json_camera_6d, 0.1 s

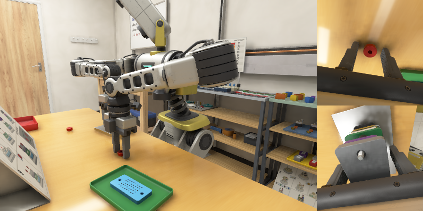R -190 68 815, 0 98 22, 65 -17 74, 74. L -119 147 608, 0 98 22, 69 16 -71, 44. Base. Camera 290, 0 -98 -22
{"right": {"position": [-0.190, 0.068, 0.815], "rotation": [-0.758, -0.145, 0.635, 0.652, -0.165, 0.740], "gripper": 0.074}, "left": {"position": [-0.119, 0.147, 0.608], "rotation": [0.723, -0.154, 0.674, 0.691, 0.158, -0.705], "gripper": 0.044}, "base": [0.000, 0.000, 0.000]}

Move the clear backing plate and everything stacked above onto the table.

{"right": {"position": [-0.190, 0.068, 0.815], "rotation": [-0.758, -0.145, 0.636, 0.652, -0.165, 0.740], "gripper": 0.034}, "left": {"position": [-0.119, 0.147, 0.608], "rotation": [0.723, -0.154, 0.674, 0.691, 0.158, -0.705], "gripper": 0.044}, "base": [0.000, 0.000, 0.000]}
